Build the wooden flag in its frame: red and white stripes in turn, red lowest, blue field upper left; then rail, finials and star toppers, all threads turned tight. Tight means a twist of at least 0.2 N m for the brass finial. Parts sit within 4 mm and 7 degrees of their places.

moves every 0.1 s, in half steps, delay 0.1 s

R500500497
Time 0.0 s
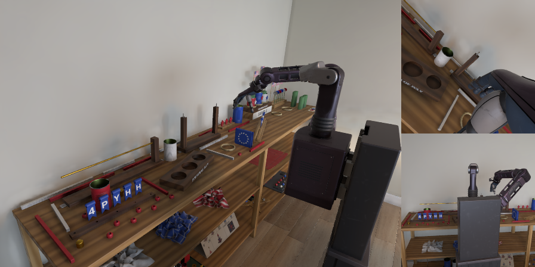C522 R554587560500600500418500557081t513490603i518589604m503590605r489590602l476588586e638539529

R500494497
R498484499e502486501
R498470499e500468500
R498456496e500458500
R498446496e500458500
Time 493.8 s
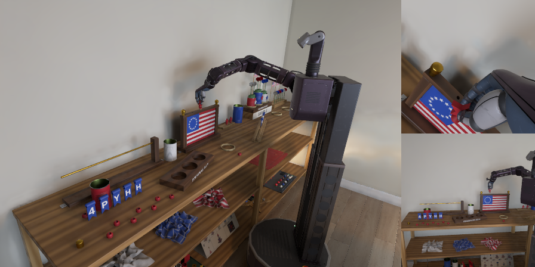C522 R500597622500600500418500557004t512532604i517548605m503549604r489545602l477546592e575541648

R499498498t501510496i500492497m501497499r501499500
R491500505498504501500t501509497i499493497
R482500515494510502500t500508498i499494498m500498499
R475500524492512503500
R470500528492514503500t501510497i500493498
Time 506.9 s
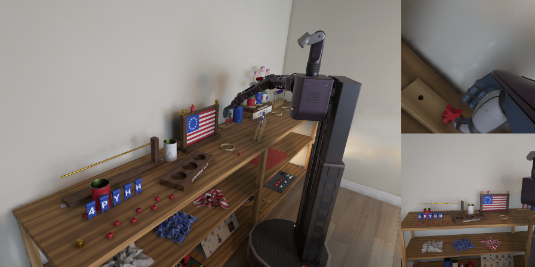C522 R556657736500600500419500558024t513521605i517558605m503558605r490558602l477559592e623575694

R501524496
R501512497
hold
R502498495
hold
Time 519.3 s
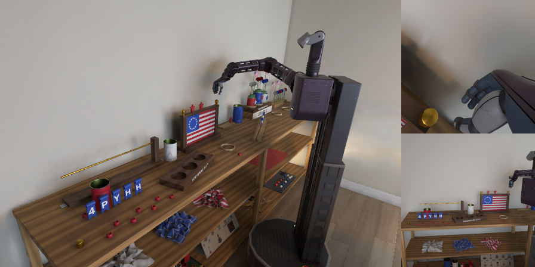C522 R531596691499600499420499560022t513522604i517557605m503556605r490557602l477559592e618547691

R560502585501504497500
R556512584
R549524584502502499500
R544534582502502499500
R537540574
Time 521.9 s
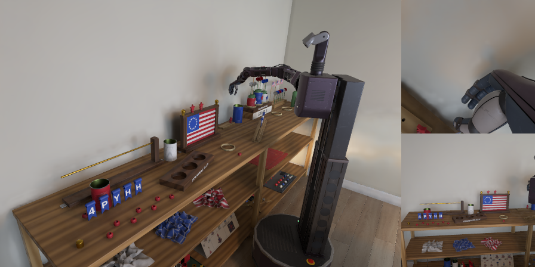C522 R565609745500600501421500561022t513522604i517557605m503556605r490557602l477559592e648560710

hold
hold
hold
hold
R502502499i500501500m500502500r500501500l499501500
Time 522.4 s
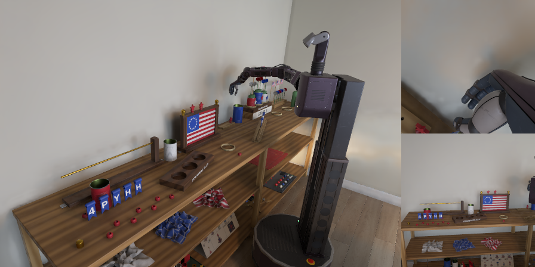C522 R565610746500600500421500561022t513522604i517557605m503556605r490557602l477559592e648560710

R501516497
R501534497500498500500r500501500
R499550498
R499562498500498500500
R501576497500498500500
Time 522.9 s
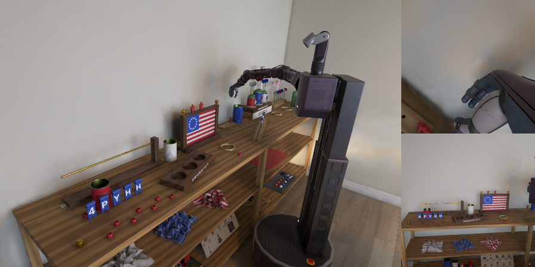C522 R566616746500600500420500560024t513521604i517557605m503558605r490558602l477560592e647561710

R501582497500498500500
R500584500500496500500
R500582500
R498574501
R497562499
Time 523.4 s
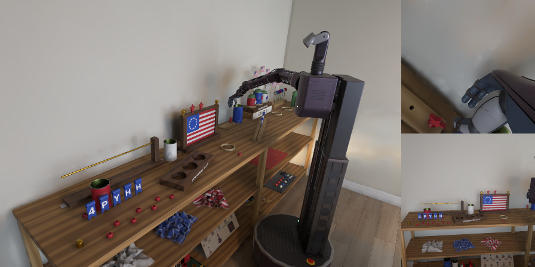C522 R566638747500600500419501558024t513521604i517557605m503558605r490558602l477560592e641566709

R497548499
R498536501
R497520499
hold
hold
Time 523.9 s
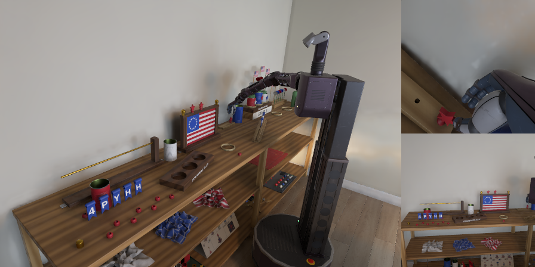C522 R565651748500600500419501558024t513521604i517557605m503558605r490558602l477560592e634572708

hold
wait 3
R502496495
hold
hold
hold
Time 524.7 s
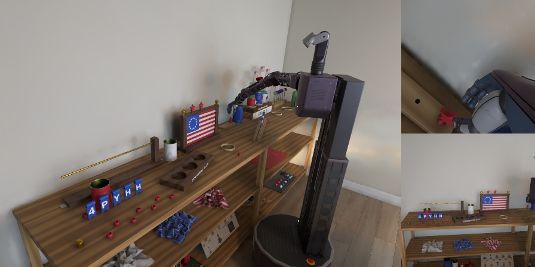C522 R565650747500600500419500558024t513521604i517557605m503558605r490558602l477560592e635572708

R501514497501498502500
R501530496501496502500
R501536496
R501534496500498500500
R501530497
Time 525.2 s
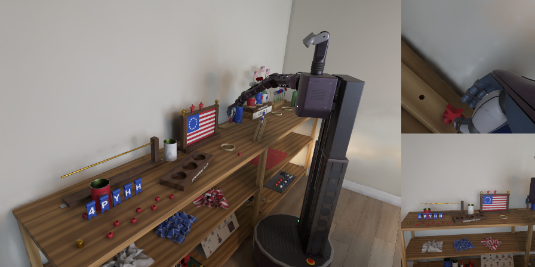C522 R565657747500600500418500557024t513521604i517557605m503558605r490558602l477560592e633575707

R501524497
R501512496
hold
hold
Rt499504500i500495500m500495500r500494500l500495500
Rm500490500
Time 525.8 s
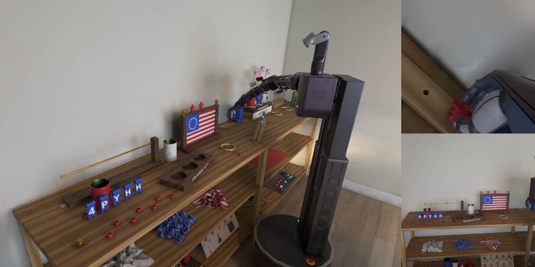C522 R565661747500600500417500556024t513521604i517557605m503558605r490558602l477560592e631579705

Rt500504500i500495500m500493500r500494500l500495500
Rt500504500i500494500m500495500r500495500l500494500
hold
Rt500504500
Rt500501500
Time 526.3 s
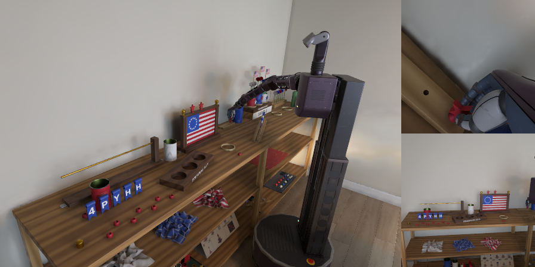C522 R564661747500600500417500556009t513527604i517549606m503549605r490549603l476551592e631579705

Rt501511496i500493497m501497499r500496500l500497500
Rt503522491i499487495m501494498r500494500l500494500
Rt503524489i499486494m501493497
Rt502522490r501495498
R501486496t501519492i500485494r501495498l500498500
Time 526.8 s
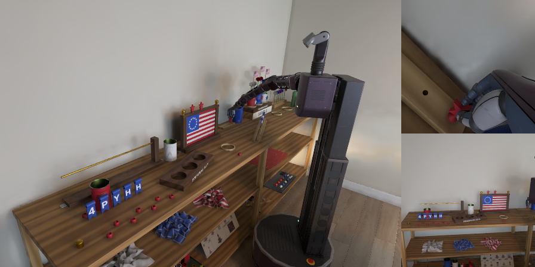C522 R565661747500600500417500556004t514531603i517548605m504547605r489545603l476546592e631579705

R499472492t500517493i500487495
R500462481t500514494i500489496m500496498r500498499
R496456470t499512496i499491497m500497499
R492454460t499509497i499492497m499498499
R488452449t498508497i499493497
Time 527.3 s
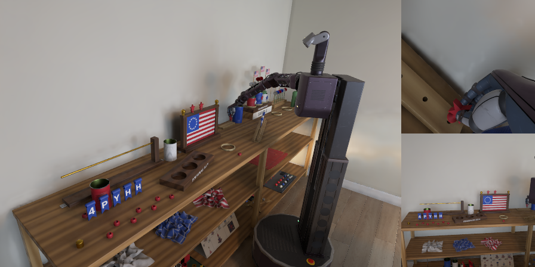C522 R564654745500600500418500557004t514531604i518548606m504547605r489544603l476544592e634573707

R485450438t498507498i500494498m500499500r500499499
R482446430t498506498
R480442420t499508498i500493498
R478438414i499494498m500499499
R478436412t499507498i499495498r500499500
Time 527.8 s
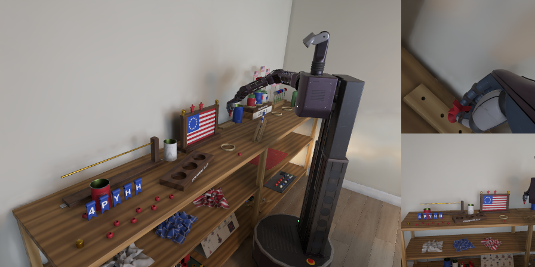C522 R559640728499600500418499557005t513529604i518547605m504547605r489545602l476544592e640567709

R477434411t499506498i499496499
R477434411t499505498
R475434409499500498500t499506498r501498499
R475434409
R475434409t499507498i500495498e462468488
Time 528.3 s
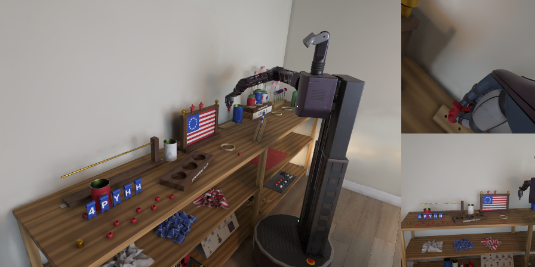C522 R553623705500600500418499557006t513529604i517547606m503547605r489545603l476544592e637563708

R476434409t499508498r500499500e454458482
R477434411
R475436409m500499500r500499499e446456472
R468442409r500498499e439436460
R459452406t499507498e430428446
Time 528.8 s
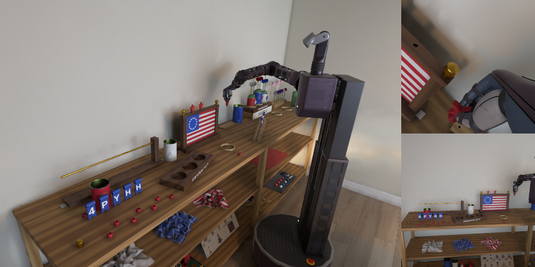C522 R546606682500600500418500557006t513529604i517547605m503547605r489545603l476544592e624553703

R450462412t499506498i500496499r500499499e428446440
R444476420t499505498e432464439
R445488433m500500499e438470437
R449496446t499504499i500497499m500501500e449480444
R460498457t499506498i500497498m500500501r501500500
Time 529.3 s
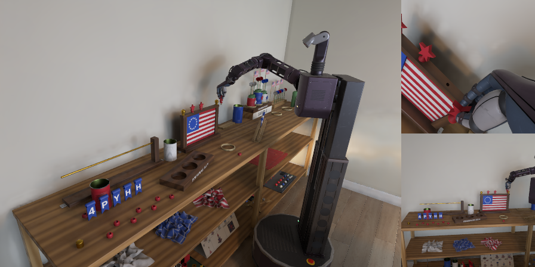C522 R533597660500600500418500557006t513529604i518547606m503547605r489545602l476544592e605539687

R478498474t499509497i500495497m500498499r501499500
R494498489t500510497i500494498m500497499
Rt500511497i499493498r500498499
Rt501515495i499491497m500497499r500497499
Rt500514495
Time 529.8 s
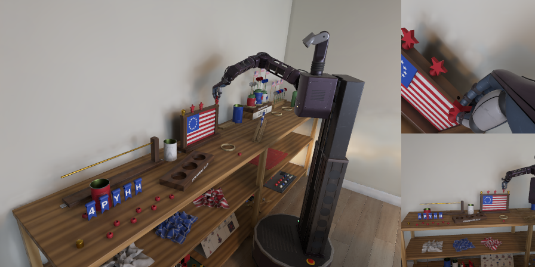C522 R527597654500600500418500557005t512529604i518547605m503547605r490546602l476544592e600538681

Rt500511496i500493497r500498499
R494498502t500508497i500494498m500498499
R483498512498500501500t499507498i500495498
R474500522496500499500t499507498m500499499r500499500
R468502528496500499500
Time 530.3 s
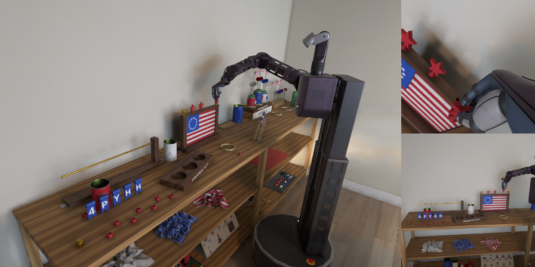C522 R525597655500600499418500557005t513529604i518547605m503547605r489545602l476544592e600539681

R466502529496500499500
R471502525496500501500t500509497r501498499
R475504519t500510497
R482506515i499494498m501498499
R488504508500500500500t500511497i499493498r500498499
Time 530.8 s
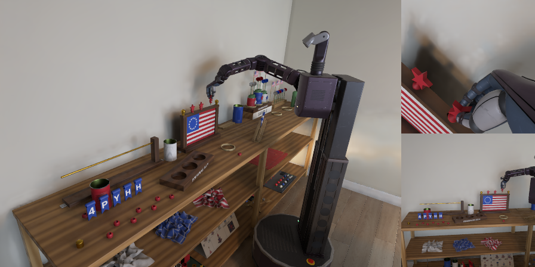C522 R517598663500600495418503557005t512529604i518547605m503547605r490546602l476544592e597543681

Rt500511496m500497499
hold
Rt500509497m500498500
Rt500508498i500494498r500499499
R501504497501500502500t500507498i500495498
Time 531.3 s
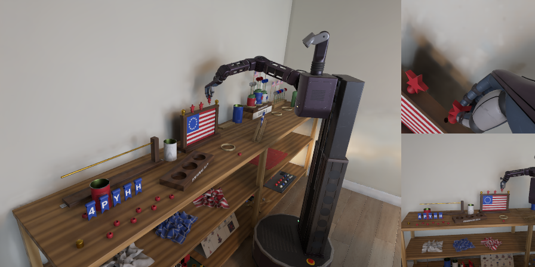C522 R515599664500600495418503557005t512529604i518547606m503547605r490546602l476544592e597544680

R501510497504502505500t500506498m500499499
R503514497504504505500t500504499i499497499r501500500
R503514497e497498497
R501510497t500506498i500496499m500499500e497500497
R501506497t500507498r499500500
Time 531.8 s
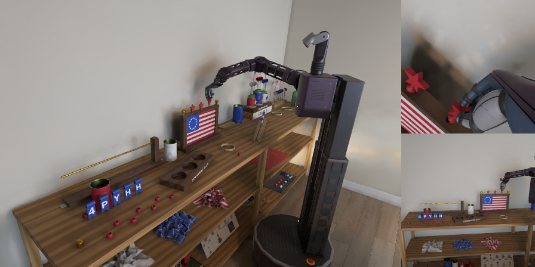C522 R515602664498600497419500558006t512528604i517547606m503547605r490546602l476544592e596544680

R501504497
R501502497t500506498
R502502495t500505499
R502502495t500504499
R503502497i499497499
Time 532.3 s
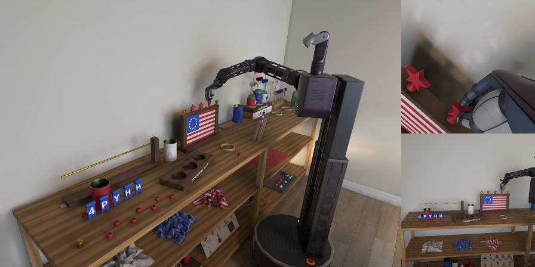C522 R515603664498600497419500558006t513529604i518547606m503547605r489547602l476544592e596545680

R502502499t500504499
Rt500503499m500499500
Ri500498499m501500500
hold
hold
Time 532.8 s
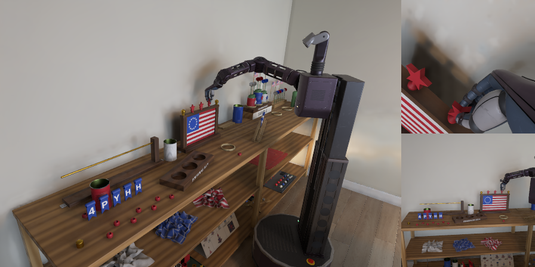C522 R515604664498600497419500558007t512528604i518547606m504547605r489547602l476544592e596545680

Rt500507498i500496498m499499499
R501500497502504499500t501509497i500495498m499498499r500499500
R502504495504508501500t501510497i499494498
R502506495507510502500t501512496i499493498m500497499r501498499
R502506495505510502500t501513496i499492497r501497499
R501504496503508501500t501512496l500499500
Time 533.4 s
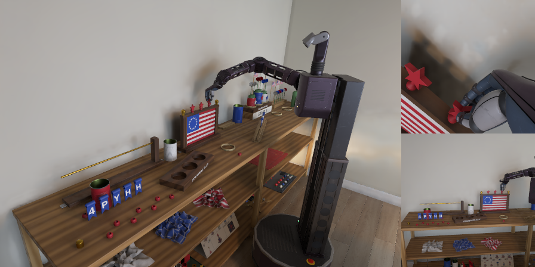C522 R515605664497600500421498562005t513529604i517547605m503547605r489546602l476544592e595545679

R501502497502504499500t501511497r500499500
Rt501509497i500493498
Rt501508498i500494498m500498499
R503498497t500507498i500495498m500499499
Rt500504499i500497499m500499500
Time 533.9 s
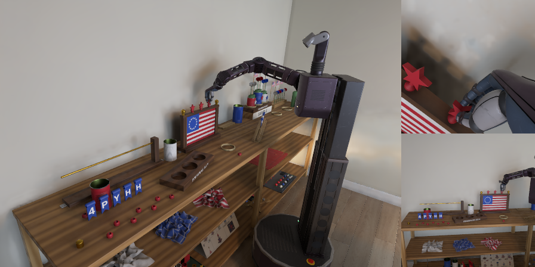C522 R515606664497600501424497565005t513529604i517547606m503547605r490546602l476543592e594546678

Rt500501500i499500500m500500501r501500500
Rt500498500i500502500m500502500r500502500l500502500
Rt500496500i500504500m500504500r500504500l499504500
Rt500492500i500509500m500509500r500511500l500512500
Rt500495500i500508500m500508500r500508500l500514500
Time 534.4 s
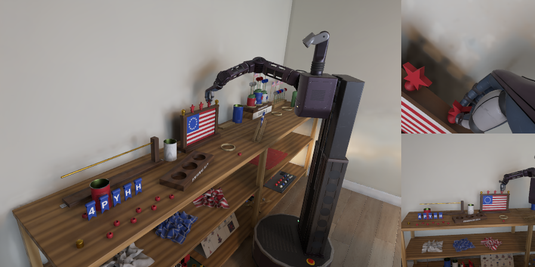C522 R515606664497600501424497565010t513527604i517549606m503549605r490548602l476545592e594546678

Ri500505500r500506500
hold
hold
hold
R503490497
R503476497
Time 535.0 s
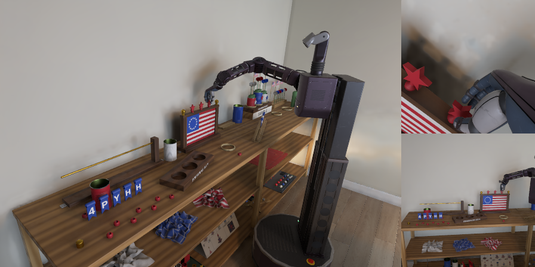C522 R515606664497600501424497565023t513522604i517557606m503557605r490557602l476558592e594546678

R511464490
R524460479
R541466465e517468507
R554478454e520468508
R566484445e520462502
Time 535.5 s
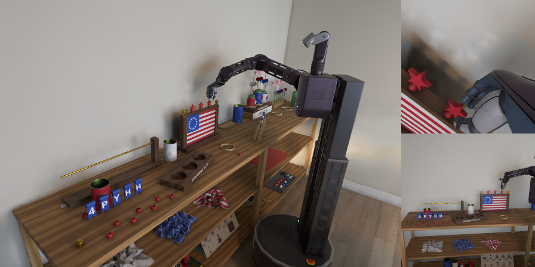C522 R520598660497600501424497565023t513522604i517557606m503557605r490557602l476558592e597540679

R571484441e521452493
R567480443e519442483
R561478449e518444479
R551478457e517448477
R539482467e514460480
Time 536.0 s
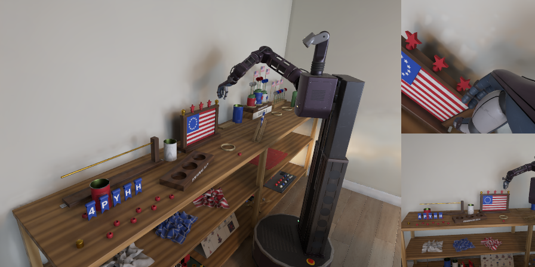C522 R536593646496600501424496565023t513522604i517557606m503557605r490557602l476558592e602528676

R526488478
R513494489
hold
hold
hold
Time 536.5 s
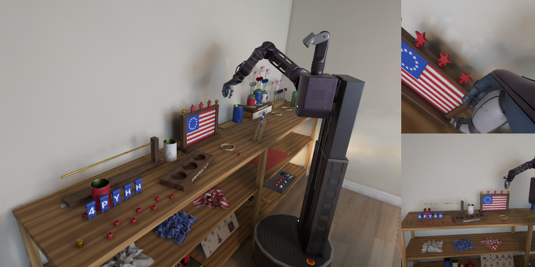C522 R542591642497600501424497565023t513522604i517557606m503557605r490557602l476558592e604522674

hold
hold
hold
hold
hold
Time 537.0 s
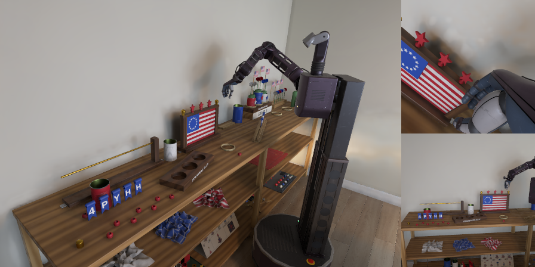C522 R542590642497600501424497565023t513522604i517557606m503557605r490557602l476558592e604522673

hold
hold
hold
hold
hold
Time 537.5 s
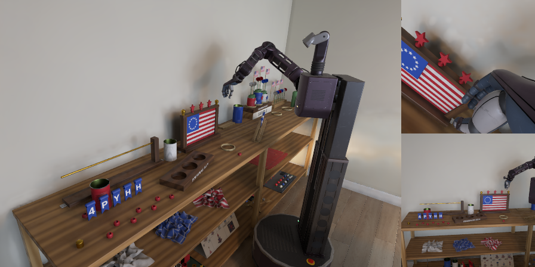C522 R542591642497600501424497565023t513522604i517557606m503557605r490557602l476558592e604522673

done
